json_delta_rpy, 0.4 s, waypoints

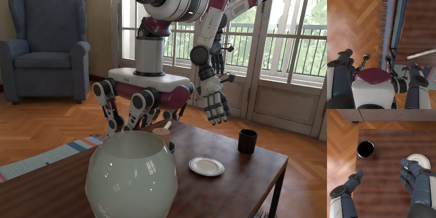R 659 -287 141, 49 6 -87, 11 -99 0, 88, tips 0 -54 145, 23 52 147, 0 52 147, -23 52 147. L 460 -35 247, 0 0 -100, 0 -100 0, 126, tips 0 76 145, 23 -74 147, 0 -74 147, -23 -74 147. Camera 1004 -1090 424, -59 75 -31, 78 63 5

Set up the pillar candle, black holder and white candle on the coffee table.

{"right": {"position": {"x": 54.7, "y": 55.6, "z": -19.3}, "rotation": {"roll": -0.1, "pitch": -0.3, "yaw": -4.4}, "grip": 0.72, "thumb": {"thumb_x": 0.0, "thumb_y": -1.9, "thumb_z": 0.0}, "index": {"index_x": 0.0, "index_y": 1.5, "index_z": 0.0}, "middle": {"middle_x": 0.0, "middle_y": 1.5, "middle_z": 0.0}, "ring": {"ring_x": 0.0, "ring_y": 1.6, "ring_z": 0.0}}, "left": {"position": {"x": -0.1, "y": -0.1, "z": 0.2}}}
